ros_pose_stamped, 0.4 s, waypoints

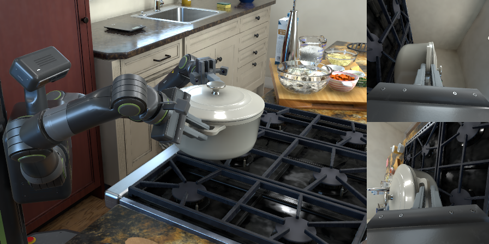R 474 -582 198, 77 26 -58, -34 -60 -72, 13. L 597 -309 199, 16 -99 0, -4 -1 100, 11. Camera 245 -1436 623, 19 89 -41, 98 -21 0
right_pose: {position: {x: 0.4744, y: -0.5820, z: 0.1982}, orientation: {x: -0.824, y: 0.333, z: -0.349, w: 0.298}}
right_gripper: {position: 0.0131}
left_pose: {position: {x: 0.5967, y: -0.3093, z: 0.1986}, orientation: {x: 0.707, y: 0.044, z: 0.070, w: 0.703}}
left_gripper: {position: 0.0111}

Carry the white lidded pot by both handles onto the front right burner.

right_pose: {position: {x: 0.4350, y: -0.6124, z: 0.1923}, orientation: {x: -0.836, y: 0.284, z: -0.348, w: 0.316}}
right_gripper: {position: 0.0002}
left_pose: {position: {x: 0.5295, y: -0.3308, z: 0.1909}, orientation: {x: 0.700, y: -0.054, z: -0.019, w: 0.712}}
left_gripper: {position: 0.0001}
